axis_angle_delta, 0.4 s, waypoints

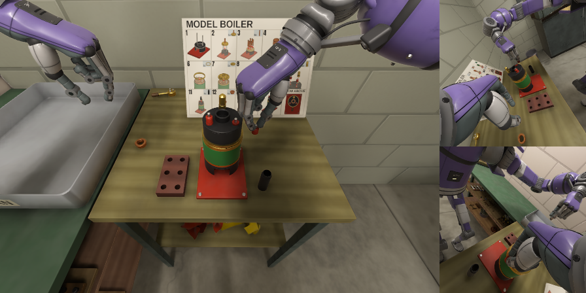R 456 -72 179, 0 0 -100, -36 93 0, 0, tips 15 38 124, 16 55 125, 7 44 67, -10 41 59. L 472 224 231, -1 0 -100, -26 97 0, 12, tips 15 -28 124, 15 -66 125, 7 -44 74, -10 -40 66. Base. Head 0 48. Camera 187 0 411, 67 0 -74, 0 -100 0

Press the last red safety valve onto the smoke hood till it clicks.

right position: 1.3 3.4 3.9; rotation: 0.01 0.00 1.00 11.9; thumb: 0.2 0.5 -0.1; index: 0.1 -0.5 -0.2; middle: 0.0 0.0 0.0; ring: 0.0 0.1 -0.1
left position: 0.0 0.0 0.1; rotation: -0.67 -0.74 -0.03 0.1; gripper: 1.2; thumb: 0.0 0.0 0.0; index: 0.0 0.0 0.0; middle: 0.0 0.0 0.0; ring: 0.0 0.0 0.0
head: 0.0 -0.1
